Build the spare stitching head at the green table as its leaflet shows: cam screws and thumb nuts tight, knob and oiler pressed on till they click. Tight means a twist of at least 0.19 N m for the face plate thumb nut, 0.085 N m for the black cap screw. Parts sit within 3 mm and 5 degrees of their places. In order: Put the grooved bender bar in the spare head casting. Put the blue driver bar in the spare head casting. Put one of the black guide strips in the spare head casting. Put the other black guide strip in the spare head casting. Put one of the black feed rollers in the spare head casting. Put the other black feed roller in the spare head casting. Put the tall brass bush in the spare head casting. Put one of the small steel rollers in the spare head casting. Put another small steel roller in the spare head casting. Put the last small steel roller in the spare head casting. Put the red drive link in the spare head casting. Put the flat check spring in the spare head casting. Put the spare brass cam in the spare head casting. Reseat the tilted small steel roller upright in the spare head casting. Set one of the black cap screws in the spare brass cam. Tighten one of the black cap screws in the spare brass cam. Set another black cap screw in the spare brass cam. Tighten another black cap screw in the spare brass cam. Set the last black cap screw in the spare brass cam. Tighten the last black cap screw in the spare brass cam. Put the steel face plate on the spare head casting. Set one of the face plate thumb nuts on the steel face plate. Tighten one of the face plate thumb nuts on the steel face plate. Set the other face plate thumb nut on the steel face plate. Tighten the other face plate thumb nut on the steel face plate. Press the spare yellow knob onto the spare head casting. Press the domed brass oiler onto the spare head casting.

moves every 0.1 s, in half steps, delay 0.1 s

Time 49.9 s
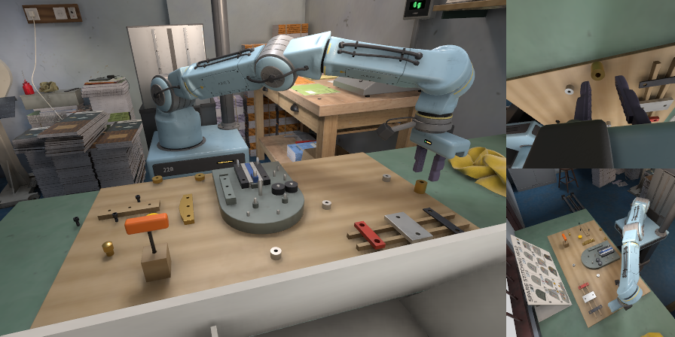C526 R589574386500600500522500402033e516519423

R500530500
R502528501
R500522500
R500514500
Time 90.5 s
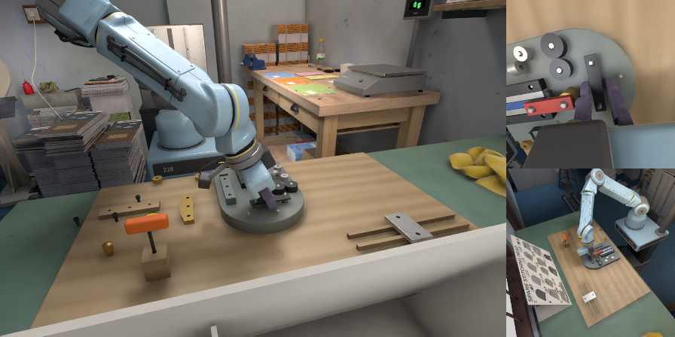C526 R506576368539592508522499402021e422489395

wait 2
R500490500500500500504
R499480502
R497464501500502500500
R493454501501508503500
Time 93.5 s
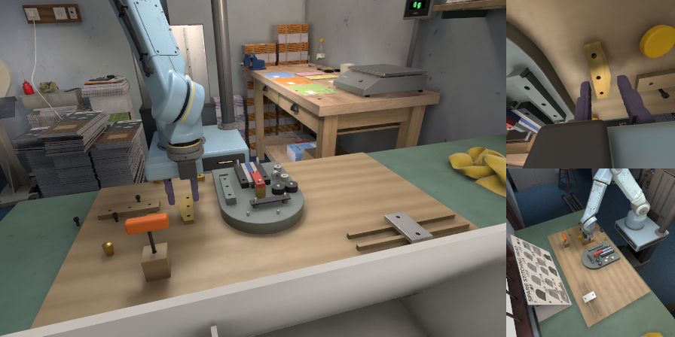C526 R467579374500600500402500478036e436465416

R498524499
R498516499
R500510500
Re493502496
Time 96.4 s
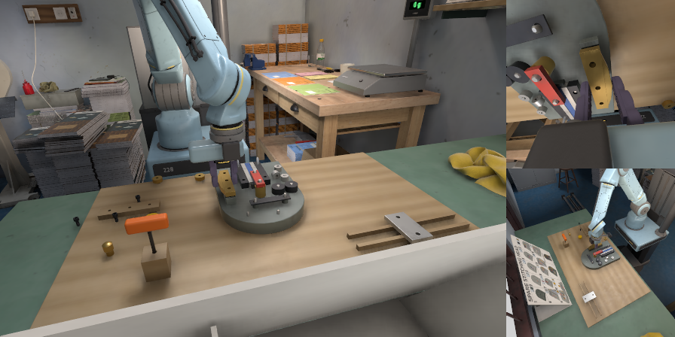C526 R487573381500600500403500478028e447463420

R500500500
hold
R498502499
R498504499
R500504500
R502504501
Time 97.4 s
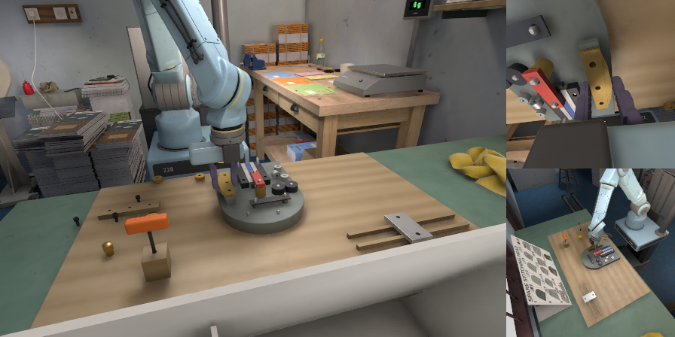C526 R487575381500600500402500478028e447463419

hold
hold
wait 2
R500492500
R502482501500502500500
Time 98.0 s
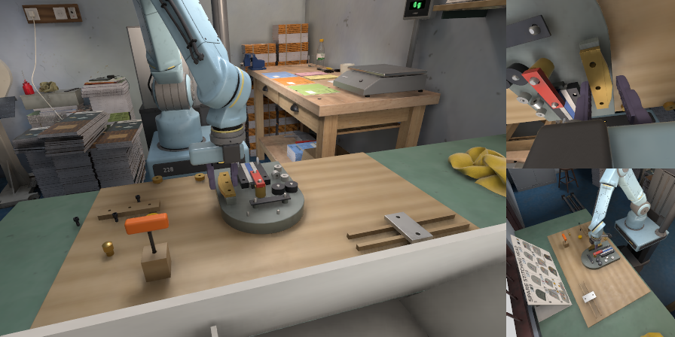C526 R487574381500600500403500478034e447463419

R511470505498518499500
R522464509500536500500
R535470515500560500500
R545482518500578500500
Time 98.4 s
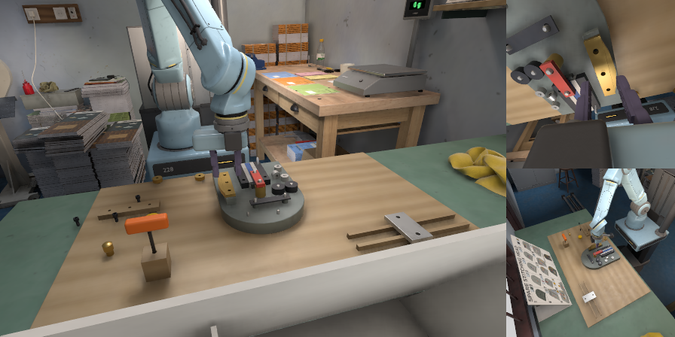C526 R490568383500600500400500497034e448460423

R552490521500586500500e544496520
R552496521500590500500e546500516
R550500521500592500500
R552502521500590500500
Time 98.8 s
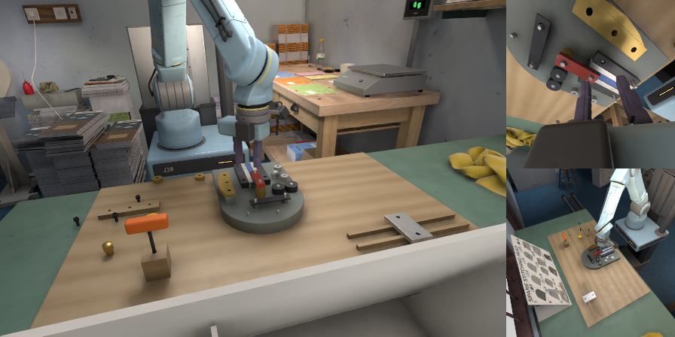C526 R501566387499600500420500559034e458459428

R548504520500584500500
R542508519500574500500
R529510514501550498500
R513512506501524498500
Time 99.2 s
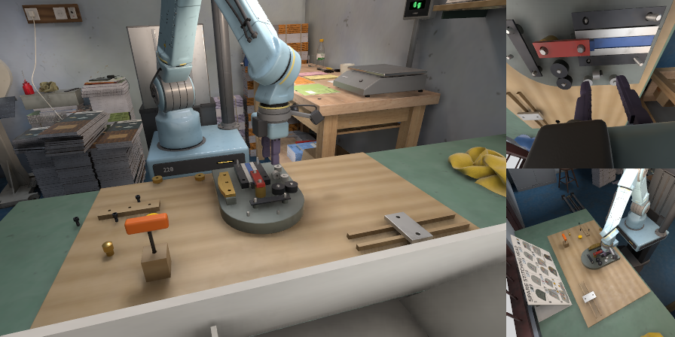C526 R511567391499600500466500594034e469460432

R504508500500510500500
hold
hold
hold
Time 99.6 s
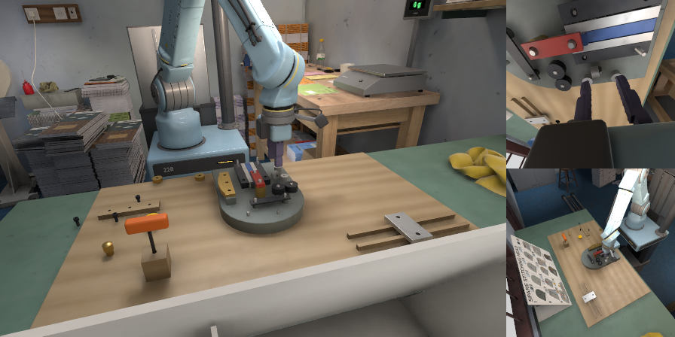C526 R512569392499600500473500596034e471461433

R498500499500500500485
hold
hold
hold
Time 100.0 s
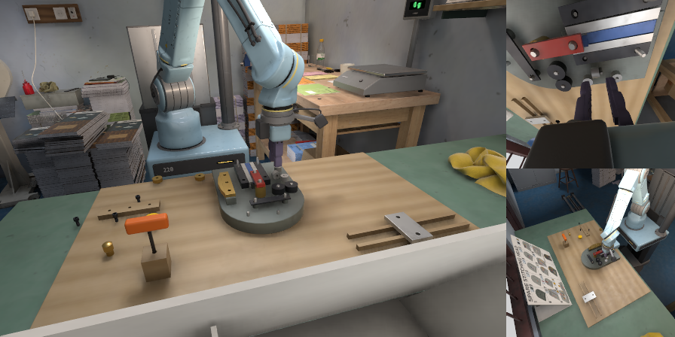C526 R511569392499600500473500596019e471460432

hold
R500508500
R500518500500498500500
R500524500
R500522500
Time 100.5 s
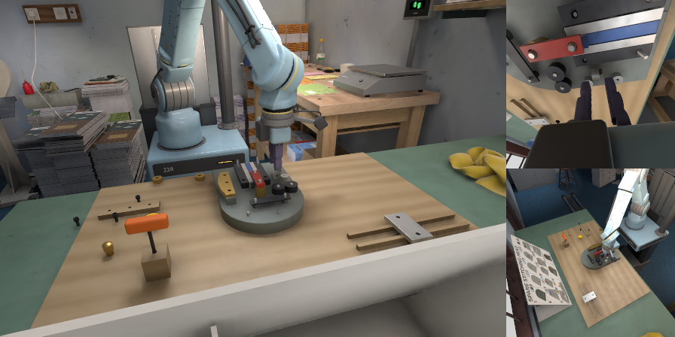C526 R512571392499600500472500596019e472461432

R500516500
R499510502
R499506502
hold
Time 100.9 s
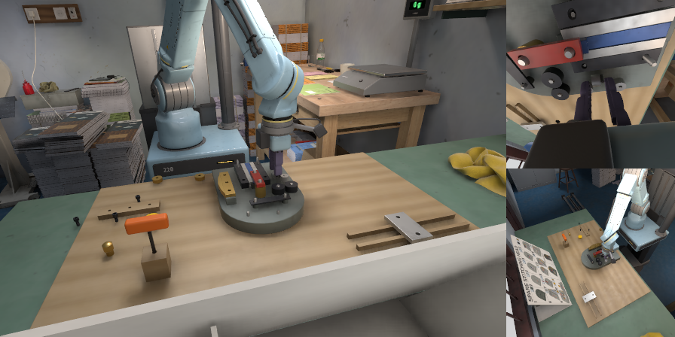C526 R512574392499600500472500596019e473463430

hold
hold
R500500500500500500481
hold
hold
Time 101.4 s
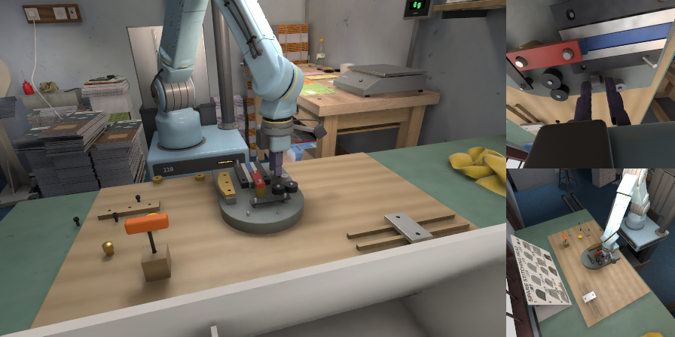C526 R511575392499600500472499596018e473463430

hold
hold
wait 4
R500500500
R500492500
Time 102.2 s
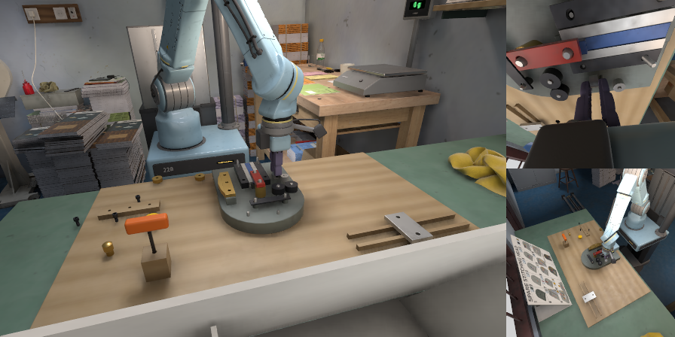C526 R511574392499600500472499596011e473463430

R500482500
R504468502504502500500
R512460508513506502500
R530474524532514507500e503516477
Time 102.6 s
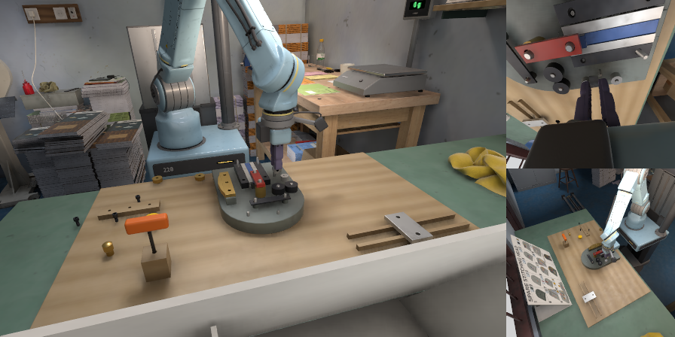C526 R512569392499600503473497596011e472461431

R551498541555520512500
R565524548568526512500
R570536553573528510500
R565542548567526504500
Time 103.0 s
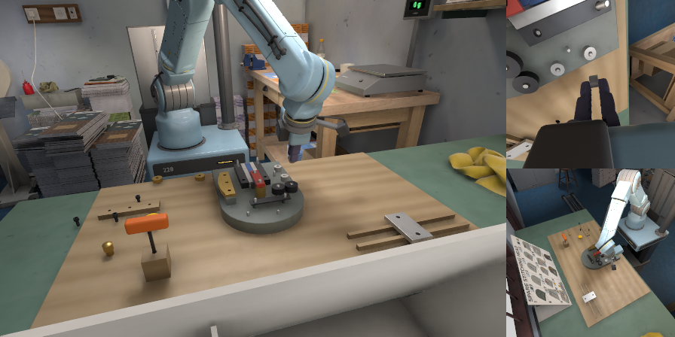C526 R523570401495590542491457590011e476470422

R555544541557522502500
R536536527537514498500
R517524511517508497500
R504512504
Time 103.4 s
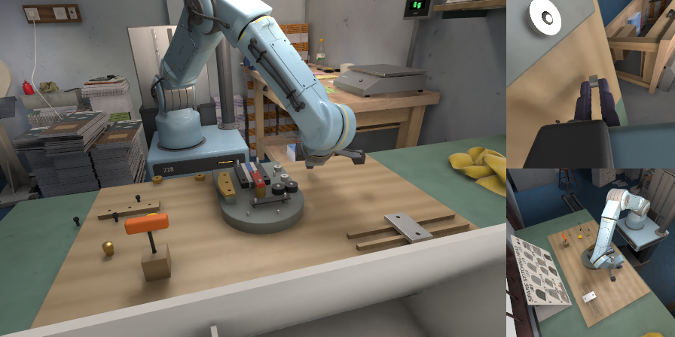C526 R533578408502570571502429570011e483488409

hold
hold
hold
R500506500
R500512500
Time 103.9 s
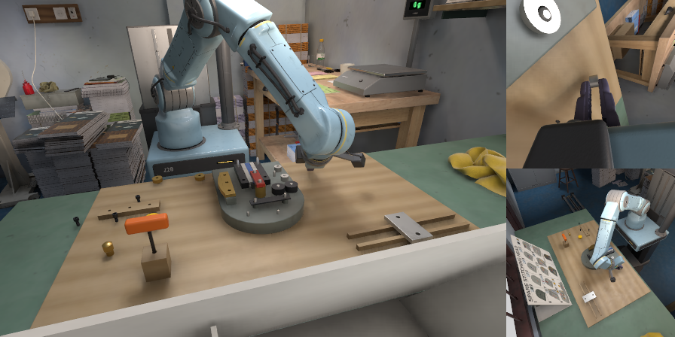C526 R534579408503569572503428569011e483490408

R500514500
R500510500
R500506500
R500504500
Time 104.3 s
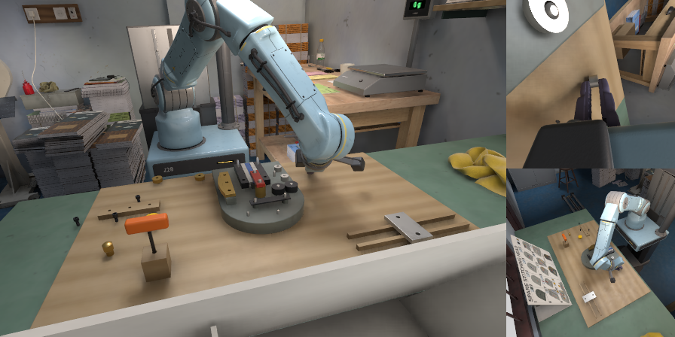C526 R534581408503570572503428569011e484491407

hold
hold
hold
R500500500500500500510
hold
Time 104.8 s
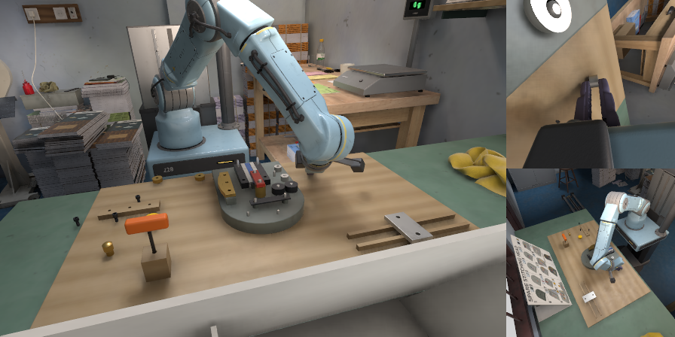C526 R534582408503570572503428569011e484491407

hold
hold
R499500497
R499500493
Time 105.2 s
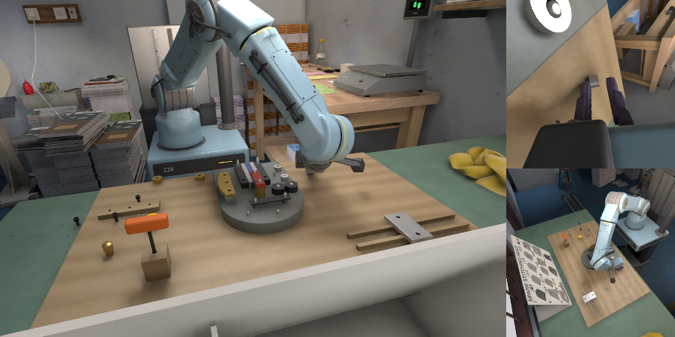C526 R534582408503570572503428569021e484491407

R499500488
R499500488
R499498488
R500492487
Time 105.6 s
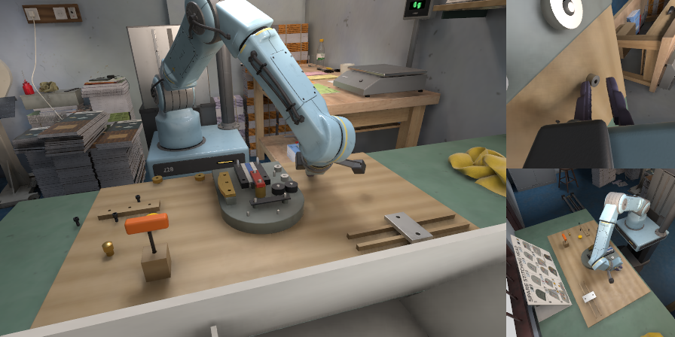C526 R533582406503570572503428569021e483492406

R501492489
R500496496
hold
hold
R500494500497500501504
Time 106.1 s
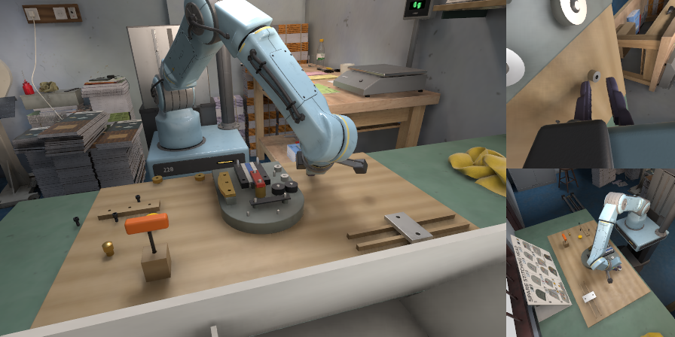C526 R533580404503570572503428569021e483492406

R500488500493498501500
R498482504475490501500e500458531
R499482506453484499500
R501484507436480497500
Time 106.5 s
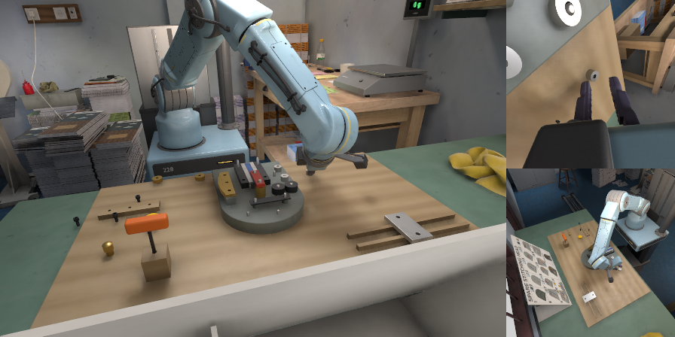C526 R533578404500576566501434576025e483488409

R502490505427476495500
R501492503428478493500
R503494504437480491500
R503500504459486493500
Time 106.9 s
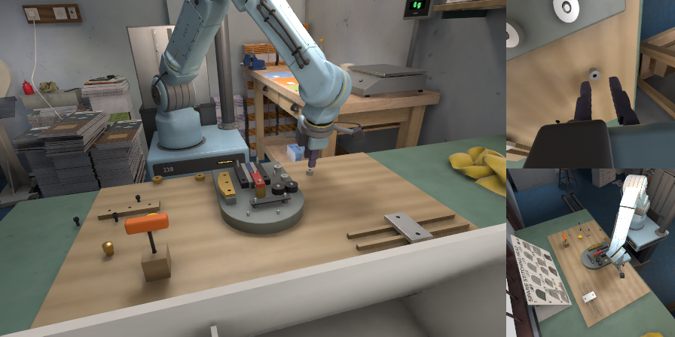C526 R533576406497598520485480597025e486471429

R501506503479494496500
R498504499494498499500
hold
R500500500
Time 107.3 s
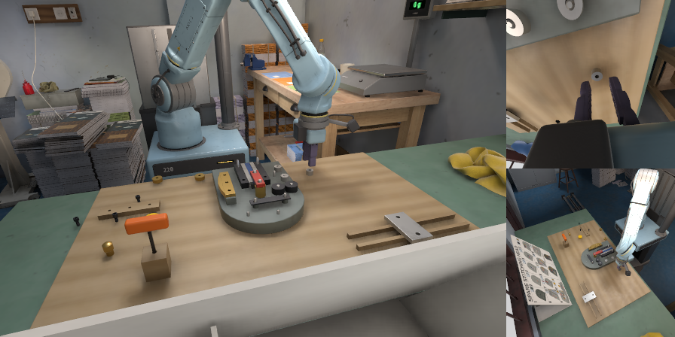C526 R533577406499600501478499598025e488466438

hold
hold
hold
R501512498
R499524497497500501500
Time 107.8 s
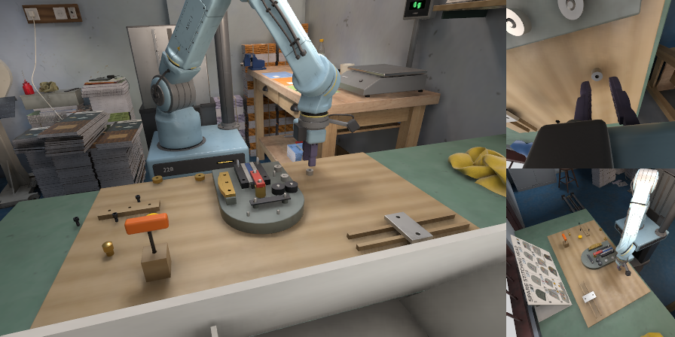C526 R534577406499600501478499598025e488466438

R499528497
R500524500
R499518502
R499514502
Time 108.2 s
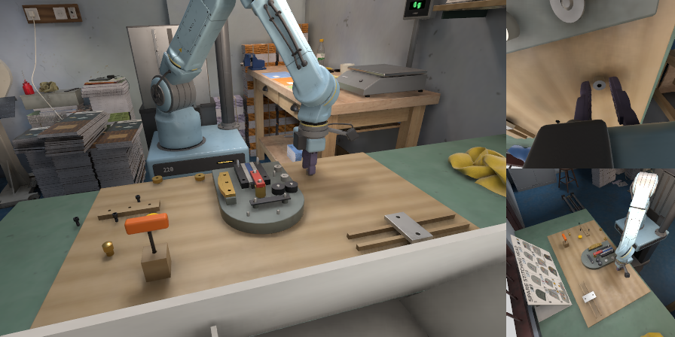C526 R533582406499600500478500598025e490469436

hold
hold
hold
R500500500500500500475
hold
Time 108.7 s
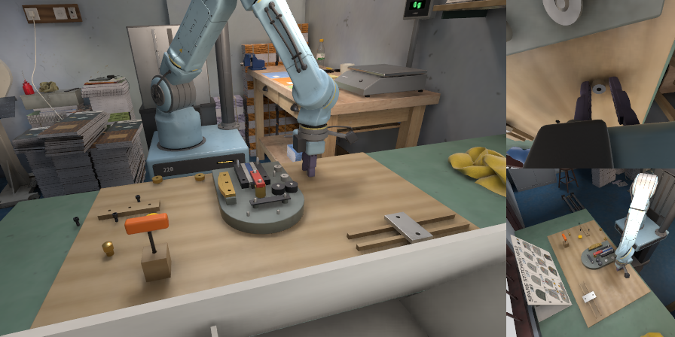C526 R533583406499600500478500598025e491470436

hold
hold
R500498500
R498492499
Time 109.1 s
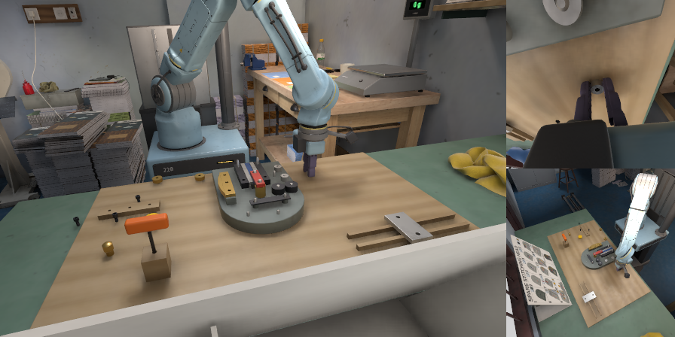C526 R533584406499600500478500598016e491470436

R493482496e482490496
R475466487e464478496
R454452475e451468500
R435448465e442464500
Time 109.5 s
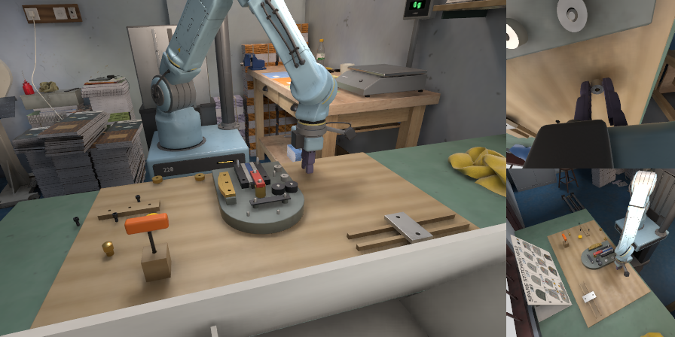C526 R531580405499600499478500598016e487467435

R423454457503500499500e437468496
R423474457e447478489
R434492462e460488487
R458504477
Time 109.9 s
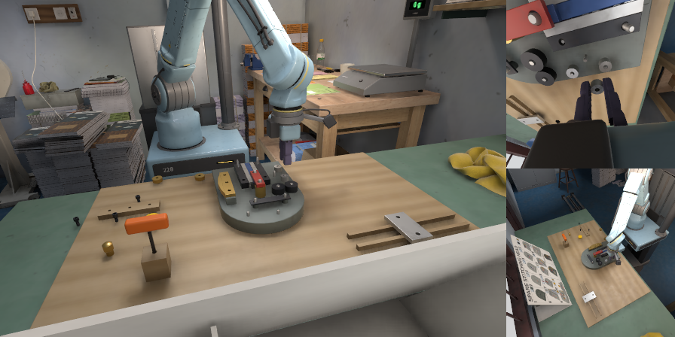C526 R516570396500600501478499598016e474461435

R483508489
R496508498
hold
hold
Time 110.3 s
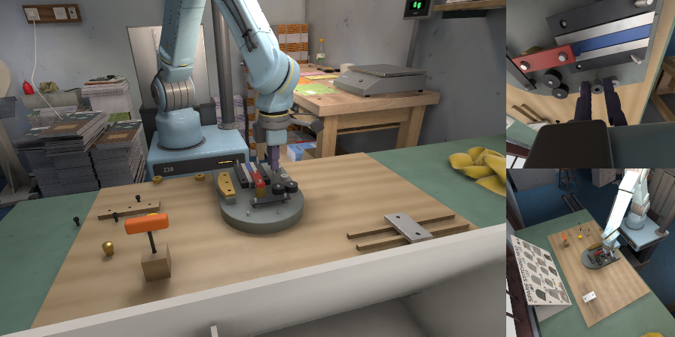C526 R510572393499600501478499598016e472461433

hold
R500506500499500502500
R499512502
R499512502499500502500
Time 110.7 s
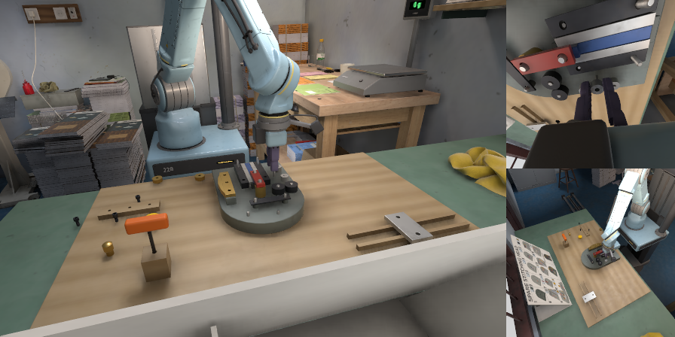C526 R510573393499600500478499598016e472461433

R499510502
R500516500
R500522500
R500516500
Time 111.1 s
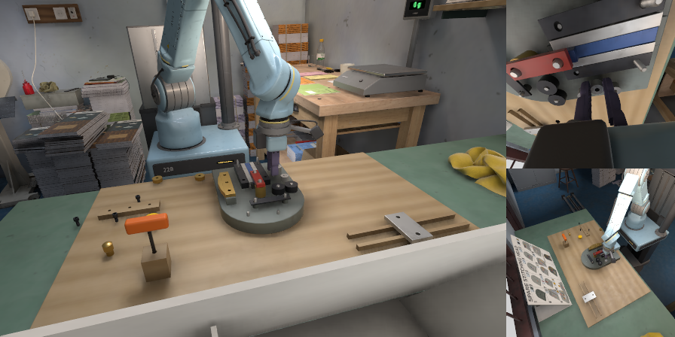C526 R510576394498600500478500598016e474462432

R500506500
hold
hold
R500502500500500500510
R500502500500500500506
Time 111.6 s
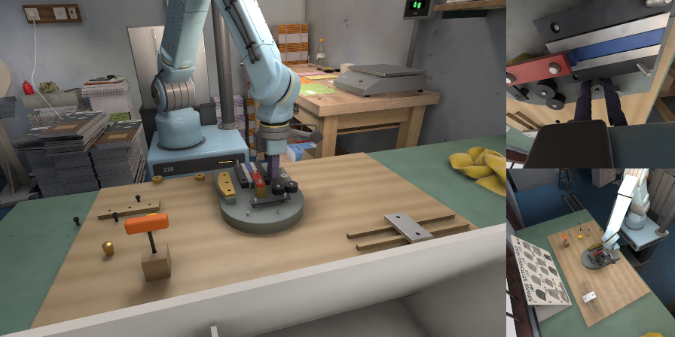C526 R510577394498600500478499598016e475463431

hold
hold
R500500500
R499500497
hold
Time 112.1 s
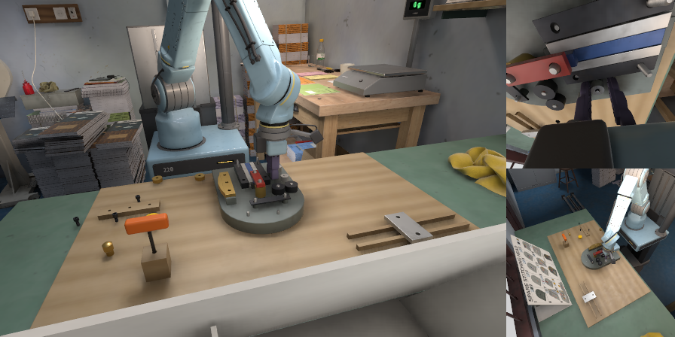C526 R510577393498600500478500598023e475463431

hold
hold
R501490498
R499476497500496500500
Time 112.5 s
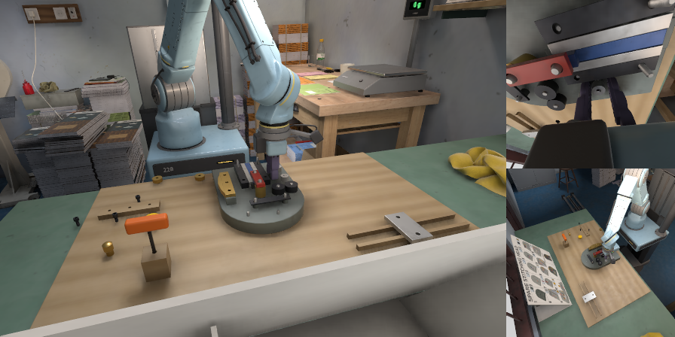C526 R510577393498600500478499598023e475463430

R484460496500482500500
R464450496500462500500
R439458492500438500500
R420476489500418500500
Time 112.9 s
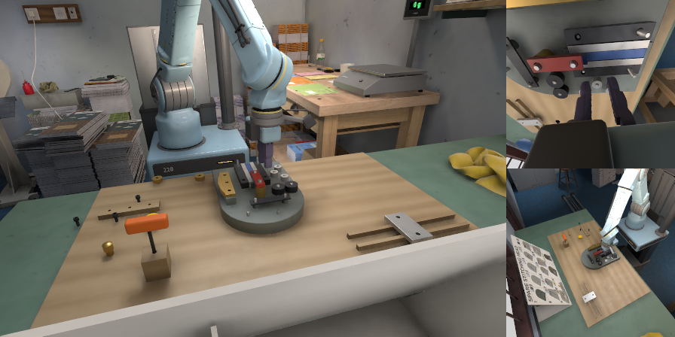C526 R504568392498600500458500591023e469459433

R412492487500408500500
R412502487500404500500
R412508487500404500500
R412510487502406501500e428498484
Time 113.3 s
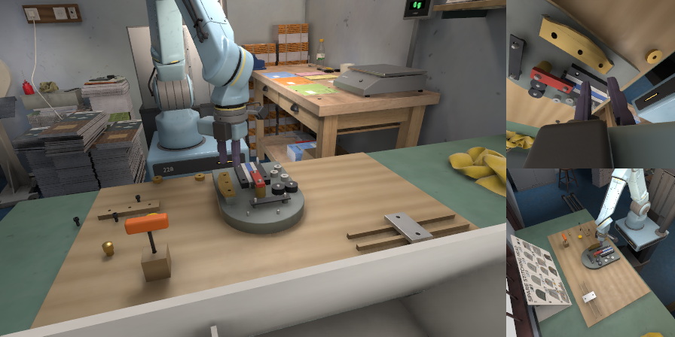C526 R486567390499600499410500543023e454455432

R413508490500408500500e427500486
R413510490500410500500e428502491
R418508490500410500500
R419508488499410502500
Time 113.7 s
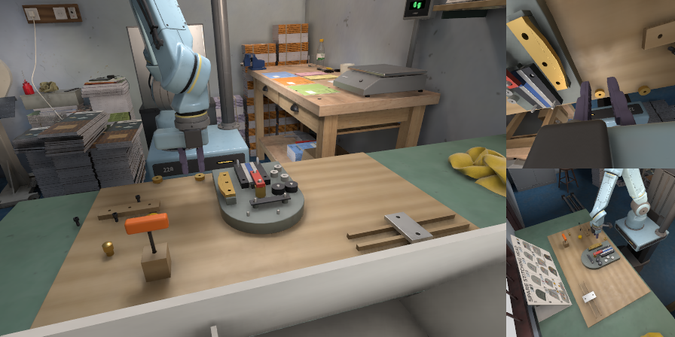C526 R467569387500600499403500475023e438455430

R416510489499410502500
R415510491502410501500
R416510489502410501500
R416510489500410500500
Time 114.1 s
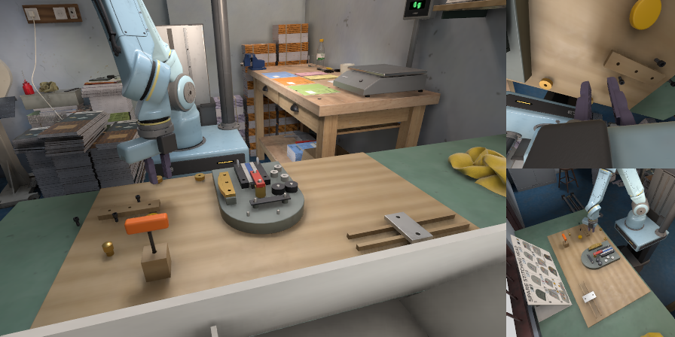C526 R448571385500600500440500420023e423457429

R427514490500422500500
R450516493500448500500
R477514497500474500500
R492506498499490502500
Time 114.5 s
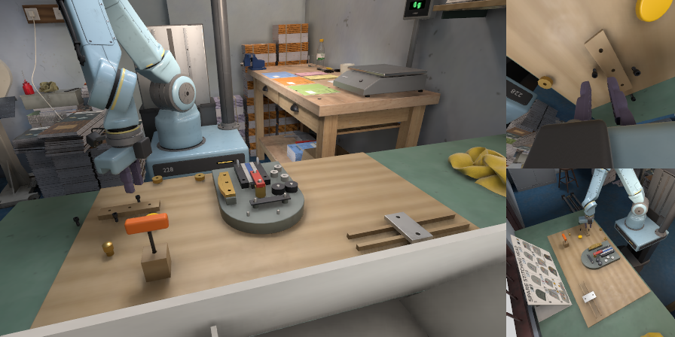C526 R435574383500600500485500401023e410460428

hold
R500500500
hold
R502504501500500500494
R504512502
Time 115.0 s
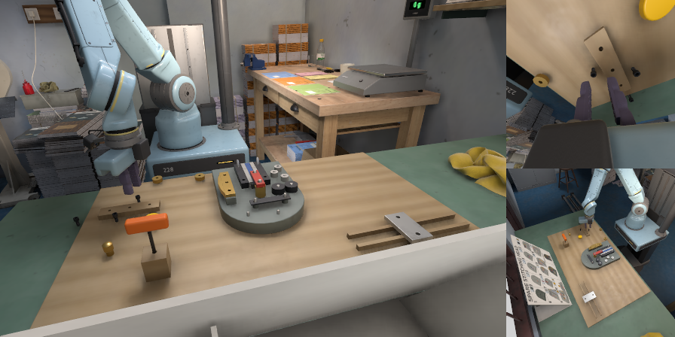C526 R435575383500600500487500401023e409460428

R503522504
R501524503
R500522500e493514483
R501518498e492512485
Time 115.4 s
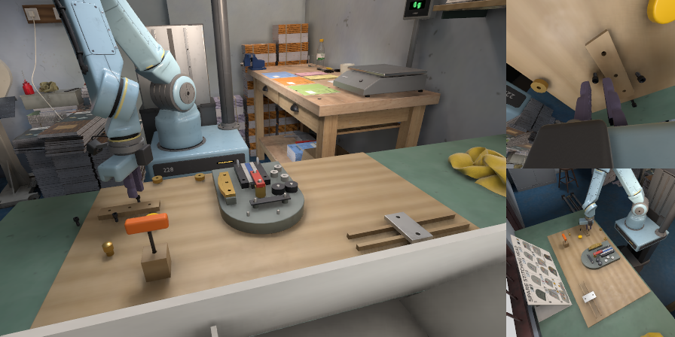C526 R435578384500600500487500401017e410462425

R499512497e498506490
R499504497
hold
hold
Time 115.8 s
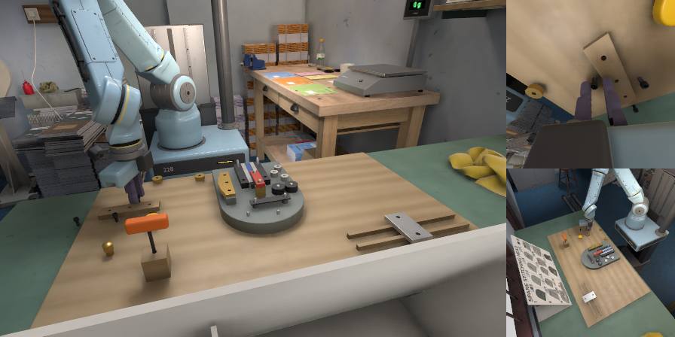C526 R435581383500600500488500401017e409464423

R500500500500500500483
hold
hold
hold
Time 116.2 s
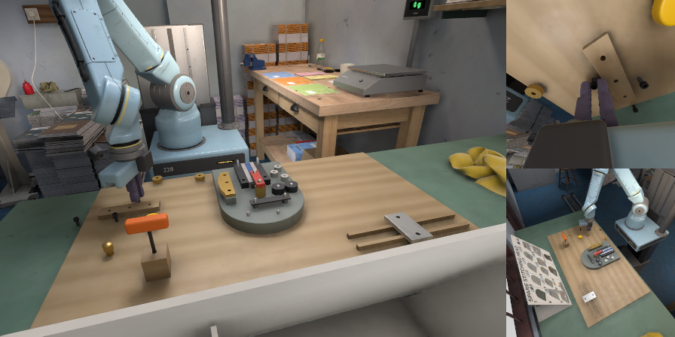C526 R435581383500600500488500401009e409464423

hold
R500494500
R502484501
R513472500500486500500
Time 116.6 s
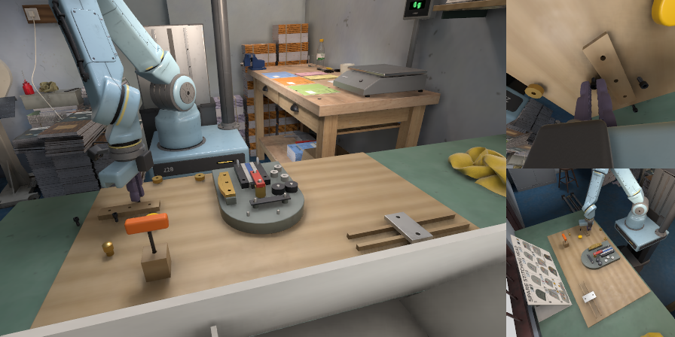C526 R435581383500600500488500401008e409464423

R530464497498466499500
R549468496500442500500
R567474496500420500500
R580480496501408498500
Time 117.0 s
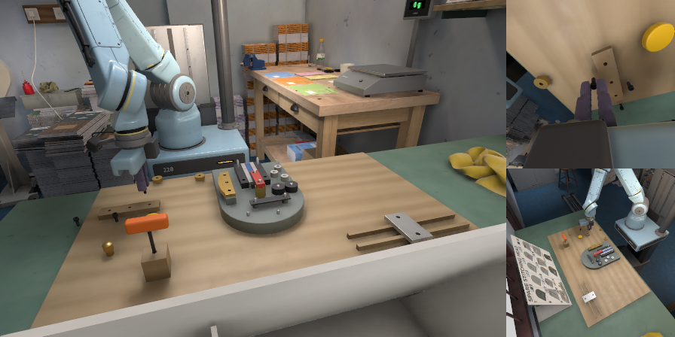C526 R441574383500600500512500401008e410461426

R582482496501406498500
R581482494500408500500
R583480495500406500500
R582480496500406500500e515524465
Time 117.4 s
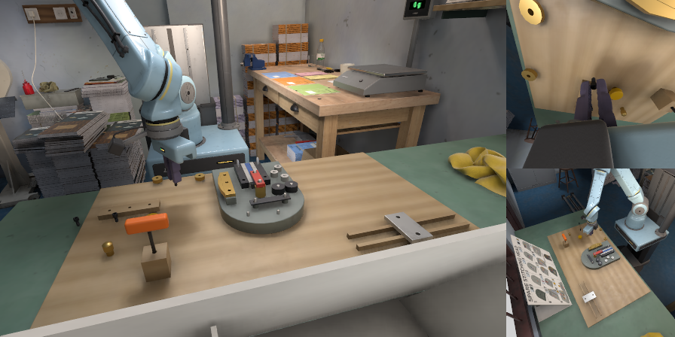C526 R459570382500600500573500432008e413464421

R580482496500406500500
R574486495500414500500
R569492496500422500500
R548502497500444500500
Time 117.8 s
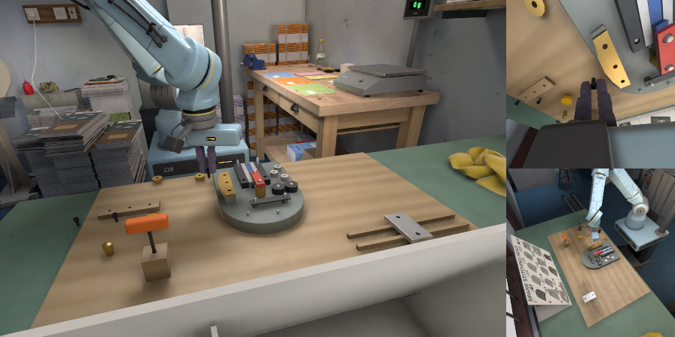C526 R476566381500600500600500495008e417469414

R523510498500472500500
R508510502501490498500
R502504501
R500500500500500500500
